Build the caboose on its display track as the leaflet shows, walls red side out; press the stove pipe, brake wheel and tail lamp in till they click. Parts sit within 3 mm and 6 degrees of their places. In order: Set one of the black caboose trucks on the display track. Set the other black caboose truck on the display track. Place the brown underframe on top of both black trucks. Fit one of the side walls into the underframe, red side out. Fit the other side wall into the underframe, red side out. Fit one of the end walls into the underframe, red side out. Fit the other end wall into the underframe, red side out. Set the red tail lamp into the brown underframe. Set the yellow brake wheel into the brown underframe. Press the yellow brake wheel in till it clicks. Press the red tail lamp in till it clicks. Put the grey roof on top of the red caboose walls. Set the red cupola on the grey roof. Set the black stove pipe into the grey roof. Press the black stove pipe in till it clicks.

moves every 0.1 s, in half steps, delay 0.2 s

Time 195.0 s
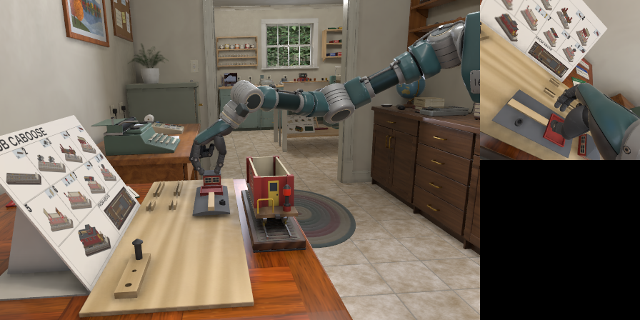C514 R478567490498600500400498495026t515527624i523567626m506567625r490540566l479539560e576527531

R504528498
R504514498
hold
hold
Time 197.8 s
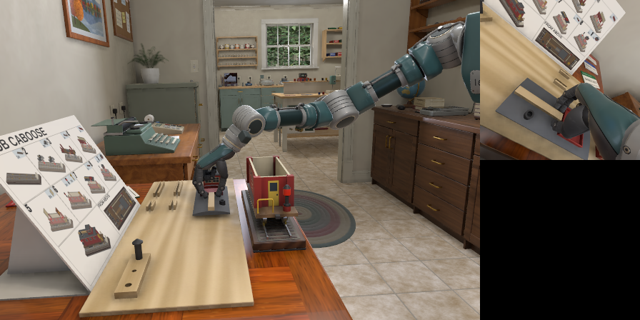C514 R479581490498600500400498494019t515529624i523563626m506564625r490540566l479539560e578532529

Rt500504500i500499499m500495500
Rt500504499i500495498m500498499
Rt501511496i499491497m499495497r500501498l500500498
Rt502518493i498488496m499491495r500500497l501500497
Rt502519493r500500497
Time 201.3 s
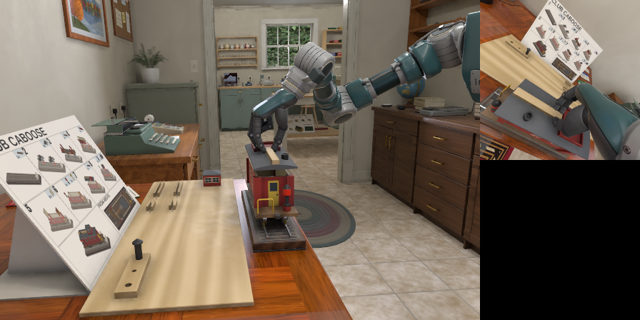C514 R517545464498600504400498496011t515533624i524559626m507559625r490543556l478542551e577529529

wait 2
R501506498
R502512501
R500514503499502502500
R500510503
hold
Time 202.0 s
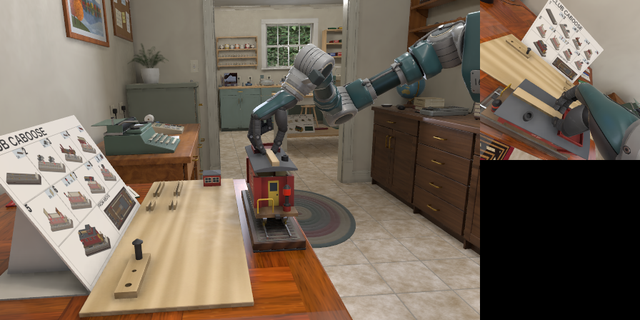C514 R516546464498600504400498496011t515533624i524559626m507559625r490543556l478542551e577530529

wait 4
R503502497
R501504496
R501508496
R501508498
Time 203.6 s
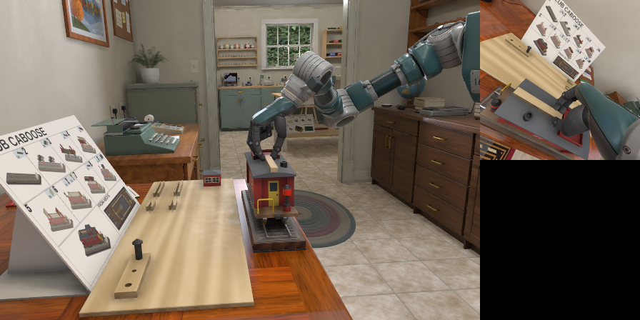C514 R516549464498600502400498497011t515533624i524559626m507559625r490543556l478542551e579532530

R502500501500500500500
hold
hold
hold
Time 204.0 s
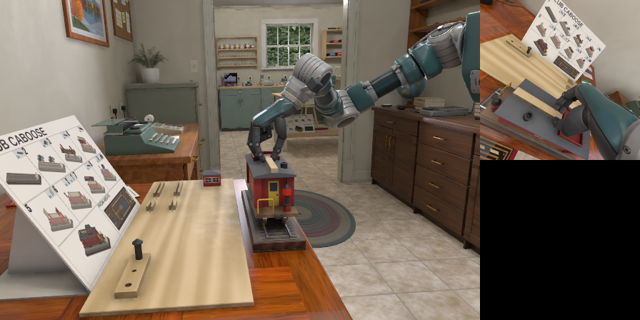C514 R516550464498600499400498496011t515533624i524559626m507559625r490543556l478542551e579532531

hold
Rt502510497i498494498m500496498
R503502500t499500500i500499500m500499500
Rt500499500i500501500m500501500
Rt500499500i500502500m500502500
R503502497t500499500i500502500m500503500
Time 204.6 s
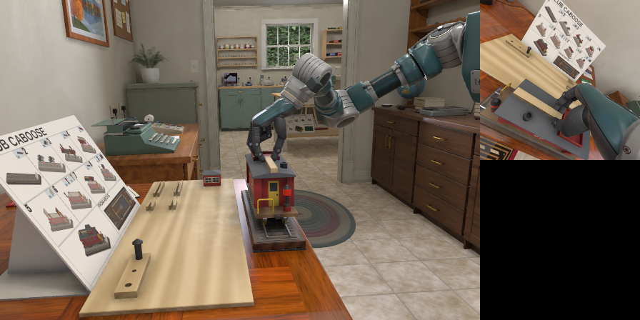C514 R516550464498600499400498496013t515532624i524559626m507560625r490543556l478542551e579532531

Rt500498500i500503500m500503500
Rt500493500i500508500m500506500r500498503l501498502
Rt500493500r500497504l500499502
Rt500496500r500498506l500499504
Rm499502500l500499503
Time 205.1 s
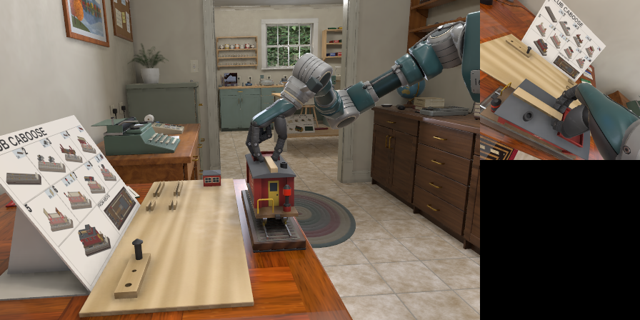C514 R516550464498600499400498497021t515529624i524564626m507564625r490543557l478542551e579532531

R503494500t500498500i499503500m499504500l501497504
R503480500t500492500i499509500m500510500r500500502l501498503
R495466509t500486500i500514500m500514500r500500502l501500504
R483462530498500499500t500483500i500516500m500517500r500500502
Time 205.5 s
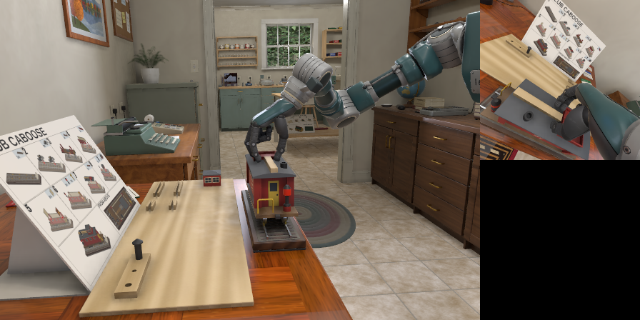C514 R516550464498600499400498496030t515524624i524569626m506569625r490541562l478539556e579532531

R469474558t500486500i500513500m500513500r500500502
R456498583m500508500
R450520597501500498500r500500501
R446528601e523482575
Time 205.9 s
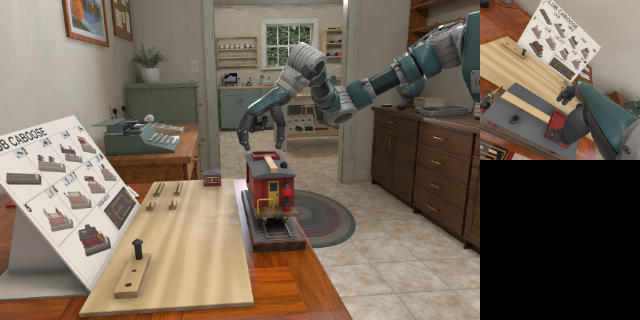C514 R513543470498600499400498496065t515507624i524587626m506587625r490540565l479539559e578529534

R446528601
R446528601500498500500
R447528600
R447528600
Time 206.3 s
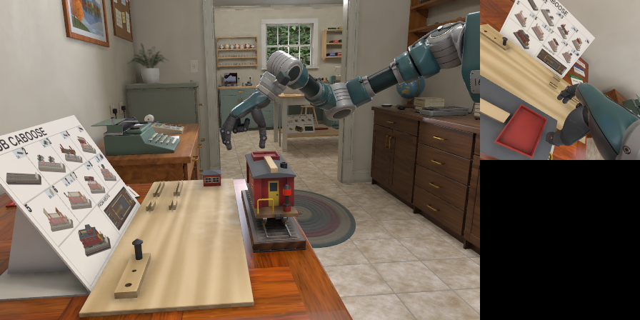C514 R502548490499600499400499496072t515503624i524590626m506590625r490540566l479539560e582527546

R447528600501500498500
R446528601
R447526600
R449530598502500501500
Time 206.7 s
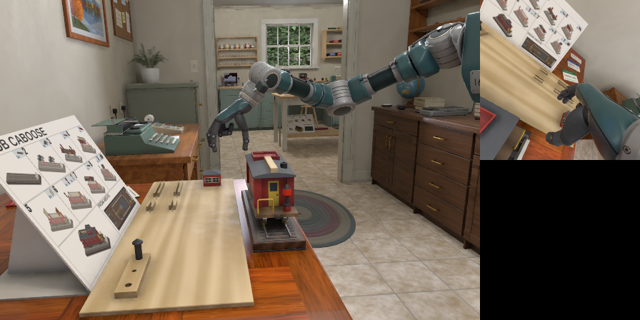C514 R491553510500600499400500495072t515503624i524590626m506590625r490540566l479539560e584525552

R455536588
R466548568
R480556543501500498500
R492558522
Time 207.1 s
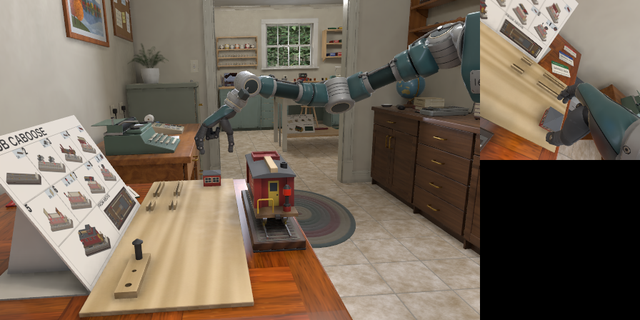C514 R480559530501600499400501495072t515503624i524590626m506590625r490540566l479539560e583522553

R499548507502500501500
R504536498
R505520497
hold
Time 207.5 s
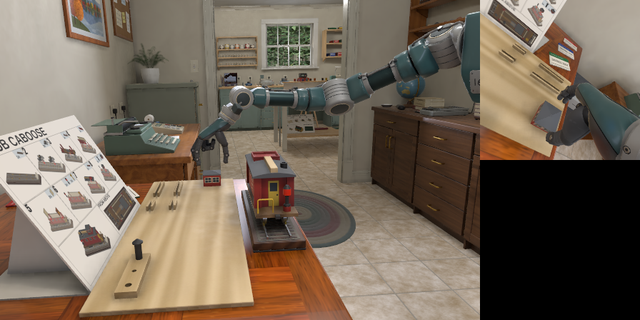C514 R476569537502600499400502495072t515503624i524590626m506590625r490540566l479539560e582524550

hold
hold
hold
hold
R504510495500498500500
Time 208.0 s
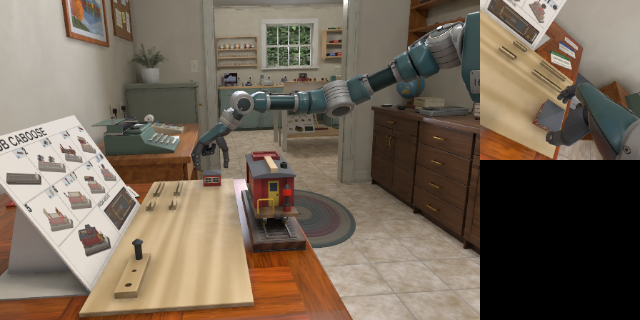C514 R476573537501600499400501495072t515503624i524590626m506590625r490540566l479539560e583525549

R504522495
R504532495
R504534495
R507530495
R507520498
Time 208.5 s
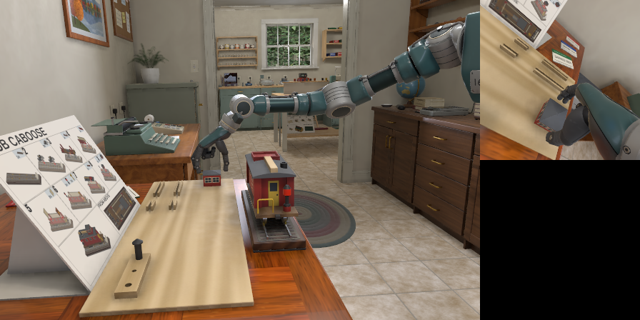C514 R476577536501600499400501494072t515503624i524590626m506590625r490540566l479539560e583526548

R506508500
hold
R505498497
hold
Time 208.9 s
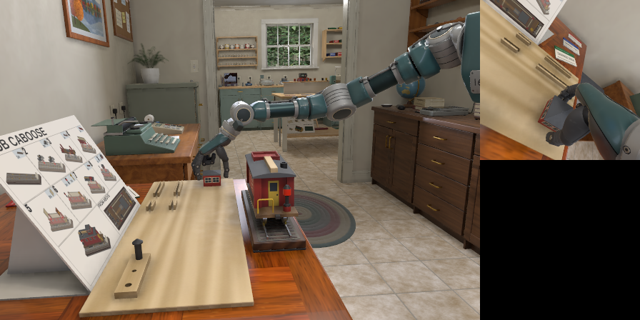C514 R476581536501600499400501494072t515503624i524590626m506590625r490540566l479539560e583528546

hold
Rt500505500i500498499m500495500
hold
Rt500505500i500497500m500495500
Rt500505500i500494500m500495500
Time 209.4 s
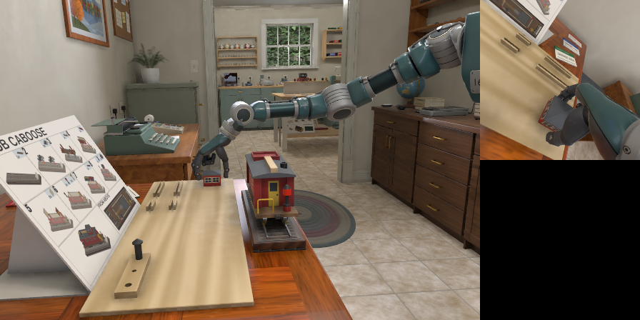C514 R476581536501600499400501494070t515504624i524589626m506589625r490540566l479539560e583528546

Rm500495500
Rt500504500i500495500m500495500
Rt500504500i500495500m500495500
Rt500504500i500495500m500499500
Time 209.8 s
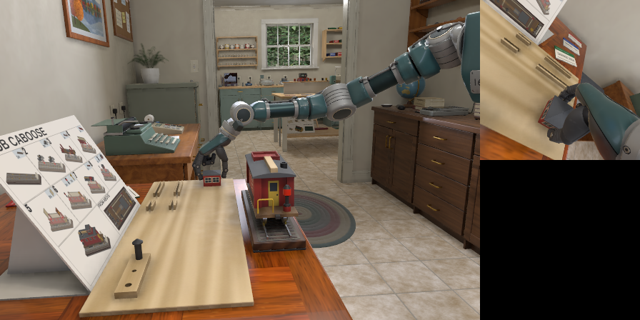C514 R476581536501600499400501494059t515510624i524584625m506583625r490540566l479539560e583528546

Rt500499500i500495500
Rt500506500i500498500m500497499l500500499
Rt501513499i500495500m500493499r500500497l500500497
Rt501520497i499493499m500491498
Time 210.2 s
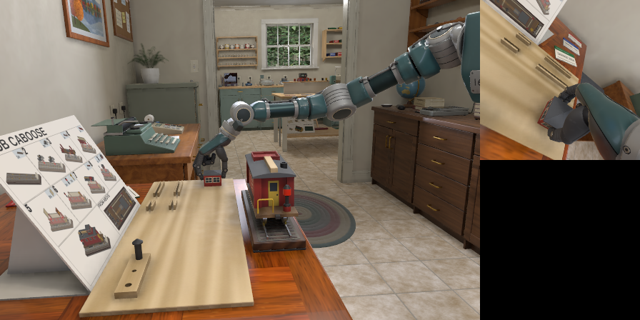C514 R476581536501600499400501494054t515511624i524580625m506581626r490540566l479539560e583528546

Rr500500497
Rt501519497i499491499m500490498r500500497l501500498
Rl501501498
Rr500500497l501501498
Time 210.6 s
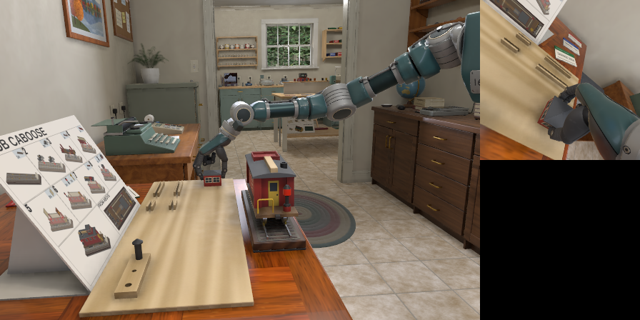C514 R476581536501600499400501494051t515514624i523580625m506579625r490540562l479539556e583528546

Rr500500497l500500498
R505496497
R505486497r500501497l500500498
R504468498
R503440500
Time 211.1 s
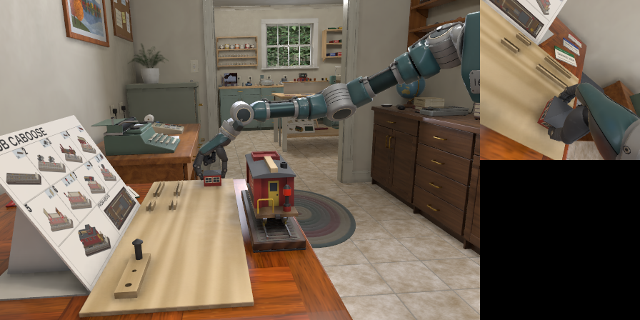C514 R476581536501600499400501494051t515513624i524579625m507579625r490540559l479540554e583528546

R504416498r499501499l500501499e492462519
R504398498
R507390495
R513390485r500502499l500501499
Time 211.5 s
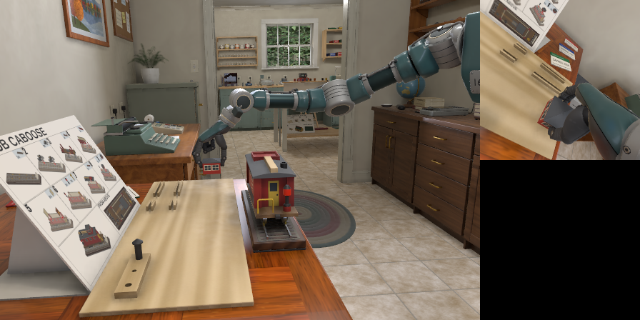C514 R476571536501600499400501494051t515514624i524579625m507579625r490541557l479540552e582524549

R522396471
R535416449
R548438428
R559468411
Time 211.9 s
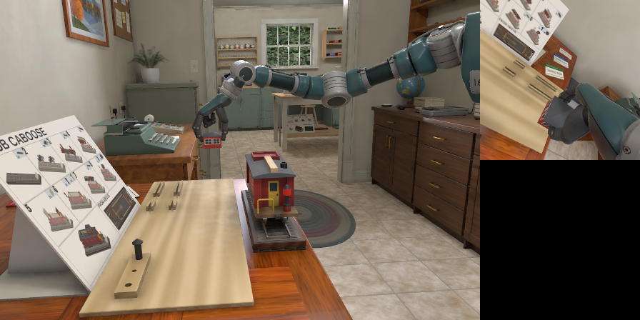C514 R478547532501600499400501494051t515514624i524579625m507579625r490543556l478542551e581518553

R564486405
R566498404e507510504
R566500404e504506501
R564498402e501510493
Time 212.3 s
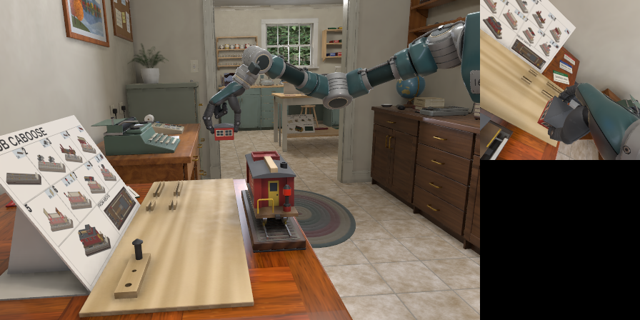C514 R488541518500600500400500494051t515514624i524579625m507579625r490543556l478542551e582519554

R564500402e499514486
R564500405
R562500408
R556500419500498500500
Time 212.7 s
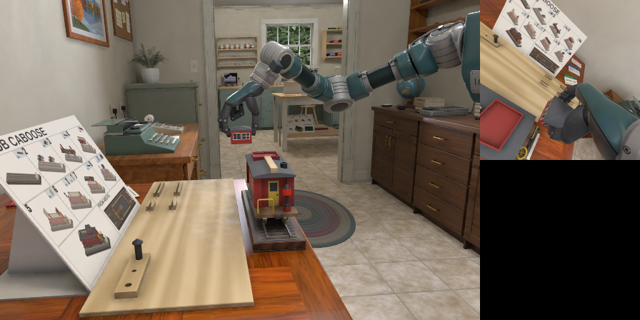C514 R502540496501600500400501494051t515514624i524579625m507579625r490543556l478542551e582522551

R548500428
R539500444
R532500453
R522506471
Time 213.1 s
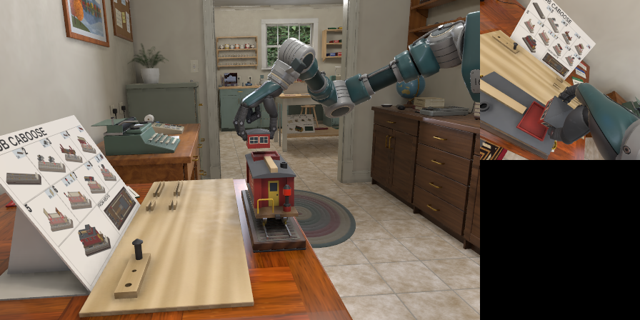C514 R512540481500600500400500493051t515514624i524579625m507579625r490543556l478542551e580525544

R513510482
R505510494
hold
hold
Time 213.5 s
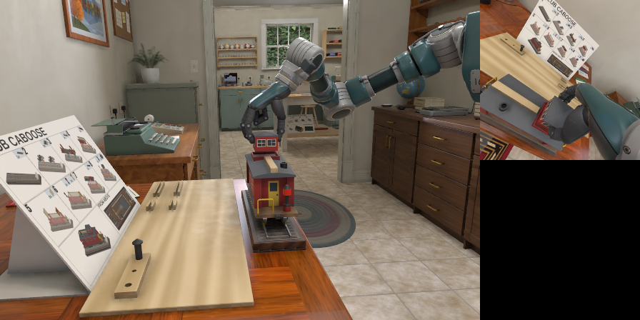C514 R516541476501600500400501493051t515514624i524579625m507579625r490543556l478542551e579527540

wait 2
R503506500
R502510501501500498500
R502512501
R502510501501502498500
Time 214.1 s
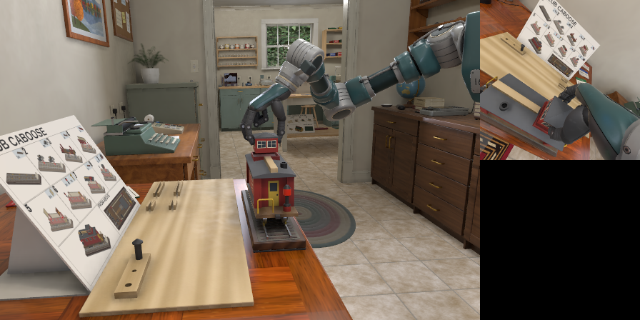C514 R516542476501600500400501493051t515514624i524579625m507579625r490543556l478542551e579527540

R503508500
hold
hold
hold
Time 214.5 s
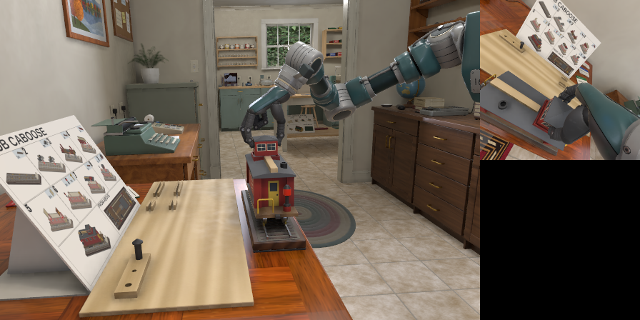C514 R515544476502600501400502494051t515514624i524579625m507579625r490543556l478542551e580527540

hold
R501504498500500503500
R501508498
R503510500
R503510500
R503508500
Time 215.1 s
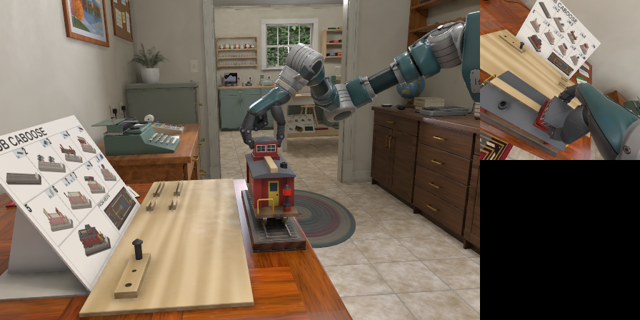C514 R515545476501600501400501494051t515514624i524579625m507579625r490543556l478542551e580528541

R501508498
hold
hold
hold
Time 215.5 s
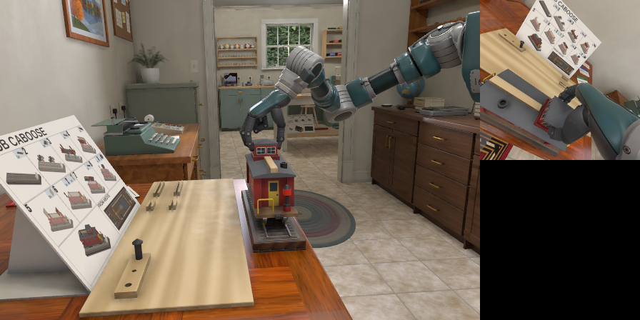C514 R515546477500600501400500494051t515513624i524579625m507579625r490543556l478542551e581529541

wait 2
R504504498t501509499i500495499m500495499
Rt500499500i500499500m500499500
Ri500501500m500501500
Rt500499500i500502500m500502500
Rt500499500i500503500m500503500
Rt500498500i500503500m500503500
R501500498t500492500i500508500m500508500r500498504l500499503
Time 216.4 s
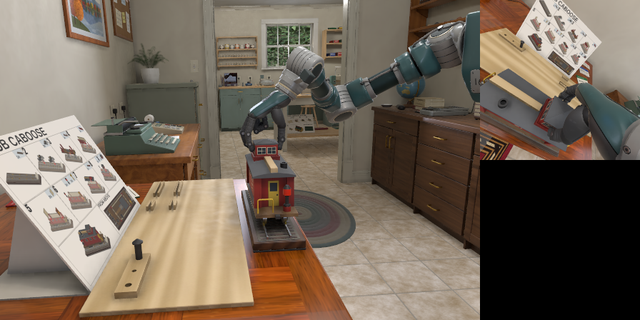C514 R515546477501600501400501494055t515511624i524581625m507581625r490543556l478542551e581529541

Rt500493500r500499503
Rt500496500r500498507l501498506
Rt500499500i500501500r500499504l500499503
R503500497r500500504l500500503
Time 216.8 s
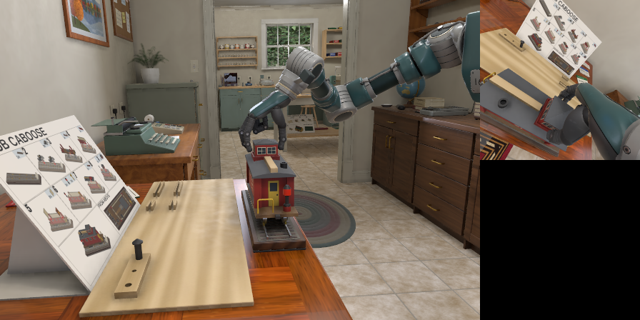C514 R515546477501600501400501494068t515505624i524588625m507588625r490542558l478541553e581529541

R503492497r500500502l500500502
R503480497r500500502
R501464498r500500502
R503456500r500500502l501500501
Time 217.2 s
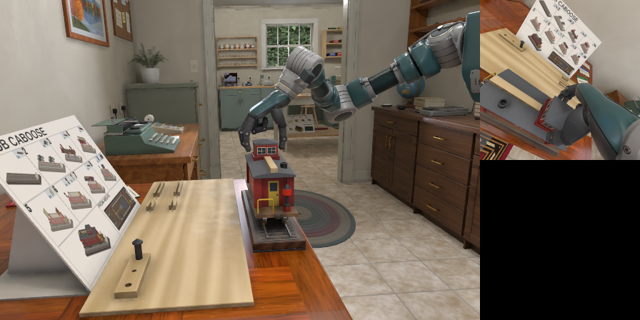C514 R515546477501600501400501494071t515504624i524589625m507589625r490541563l478540557e581529541

R503456500r500499501e491472516
R503462497r500499501l500499501
R501474498l500499501
R503484497
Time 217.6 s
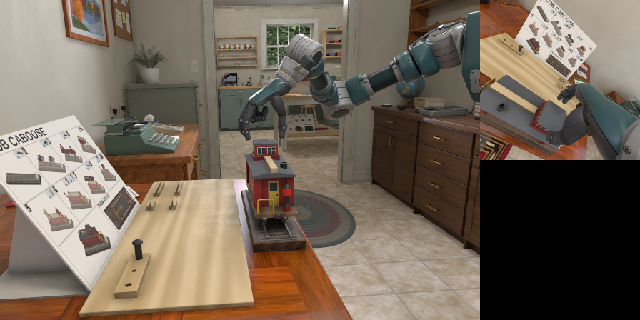C514 R515538477500600500400500494071t515504624i524589625m507589625r490541566l479540559e578525540

hold
hold
hold
hold
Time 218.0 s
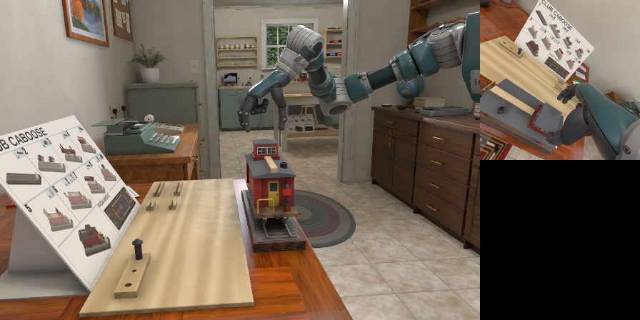C514 R515534477501600501400501494071t515504624i524589625m507589625r490540566l479539560e577523539

hold
hold
R501502498
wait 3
B502502500
B508509500
B517519500
B527530500
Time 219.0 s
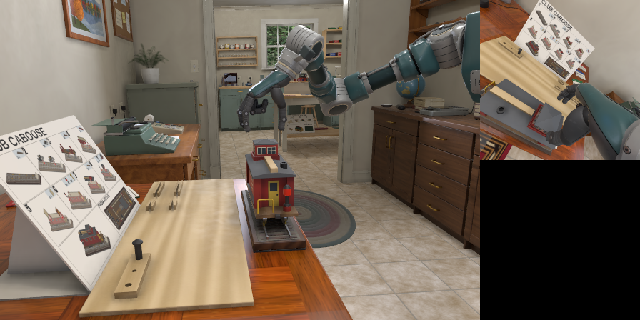C514 R515534476500600500400501494071t515504624i524589625m507589625r490540566l479539560e577523539

B534539500
B540546500
B544550500
B546551500
